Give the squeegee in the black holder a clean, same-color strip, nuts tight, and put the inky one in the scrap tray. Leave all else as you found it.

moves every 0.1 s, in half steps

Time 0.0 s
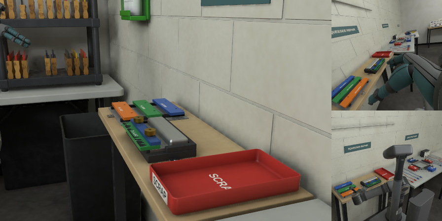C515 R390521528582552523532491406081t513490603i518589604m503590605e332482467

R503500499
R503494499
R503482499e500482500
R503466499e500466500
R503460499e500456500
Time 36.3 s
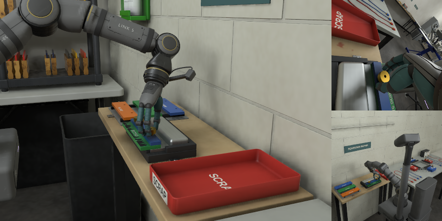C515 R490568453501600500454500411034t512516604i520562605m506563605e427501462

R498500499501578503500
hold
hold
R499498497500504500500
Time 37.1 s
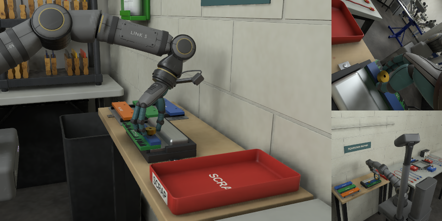C515 R489568453500600500420500441033t512517604i520562605m506562605e433507459

R501500498500494500500t500512500i500489500m500488500
R500500500500490500500t500503500i500499500m500498500
R500498500500482500500t501509498i500499499m500498498
R502500501500470500500t502517494i499495498m499494496
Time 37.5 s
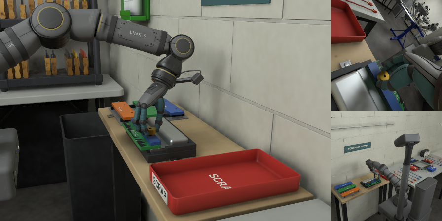C515 R489568453500600500424500435022t513522605i520557605m506557605e432506460

R501500498500450500500t502521492i499492497m499491495
R501498498500430500500t501519493i499491497
R501498498500406500500t501520493i499489497m500489496
R501496498500386500500m500490497
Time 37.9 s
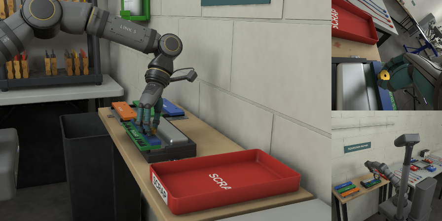C515 R489568453500600500456500410020t513524604i520556605m505556604e426500463

R501496498500372500500e419416491
R501498498500364500500
R502498501500362500500
R502498501500362500500
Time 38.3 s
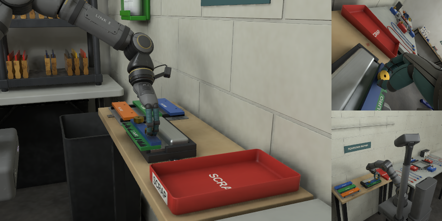C515 R489568453500600500529500404020t513523604i520556605m505555605e413487460

R501498503500362500500
R501498503500362500500
R501498503500364500500
R501500503503368499500
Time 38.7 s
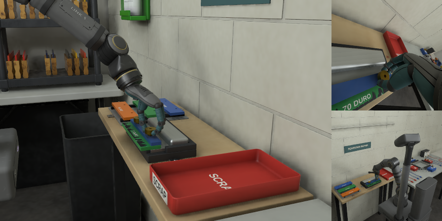C515 R489568453499600500588501452020t513523604i520556605m505555605e403477449

R501498503503386499500
R501498503501408498500
R501498503499424497500
R502498501499432497500
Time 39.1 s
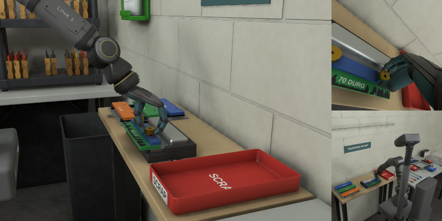C515 R489568453499600500600501502020t513523604i520556605m505555605e401474439

R503500499501434498500
R503498499500434500500e518504438
R502498501500432500500
R504498501501430498500
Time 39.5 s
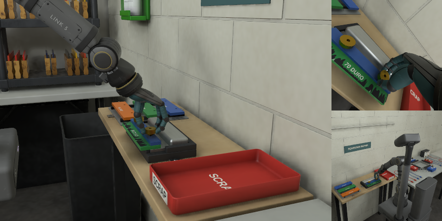C515 R489568453499600499592501538020t513523604i520556605m505555605e403475429

R502498501503414499500
R501498503503394499500
R501498503503376499500
R501498503503366499500
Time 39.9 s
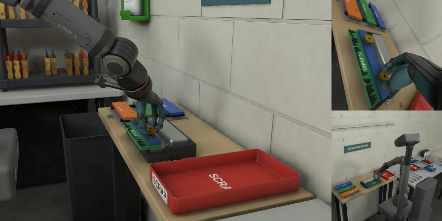C515 R489568453500600500556501583020t513523604i520555605m505555605e410479417

R502498501503362499500
R502498501500362500500
R500498500500362500500t500522492m500493497
R500500500498362499500
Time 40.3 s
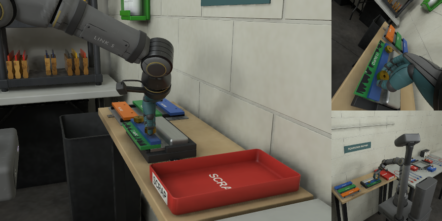C515 R489567453500600500492500600020t514522604i520555605m505554605e424491409

R500500500498362499500
R500502500497362501500
R500500500497362501500
R500500500497364501500
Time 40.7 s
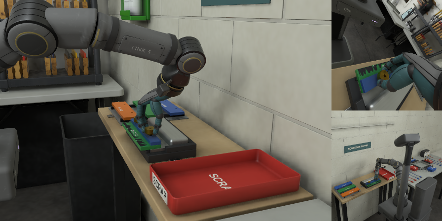C515 R489568453501600501419500558019t513523604i520556605m505555605e437505416

R500498500497394501500
R500498500497434501500
hold
hold
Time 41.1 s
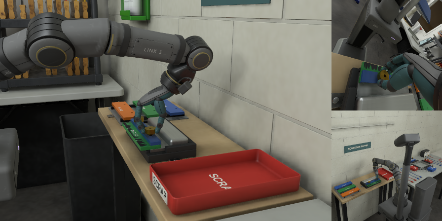C515 R489568453500600501403499525019t513523604i520556605m505555605e442512424

hold
hold
R500498500498506499500t500514496i499493498m500494498
R500498500498516499500t500503500i500498500m500499500
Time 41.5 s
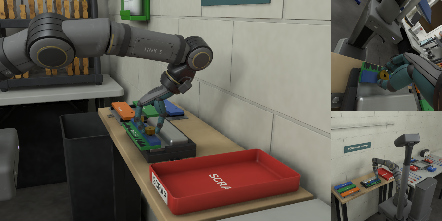C515 R489568453500600500403500525020t513523604i520556605m505555605e442512425

R498498499498536499500t500499500i500501500m500501500
R500498500500560500500t500499500i500502500m500501500
R500500500500592500500t500499500i500502500m500502500
R500500500500620500500t501499500i500503500m500503500
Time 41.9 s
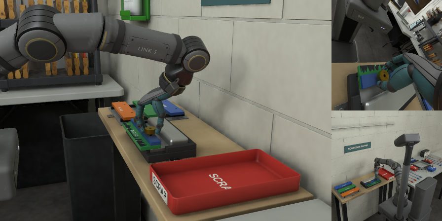C515 R489568453501600500418501558025t512521604i521558605m505558605e440508420

R498498499500640500500t501495500i500505500m500505500
R498498499502650501500
R498498499502652501500t500497500i499502500
R500500500502654501500
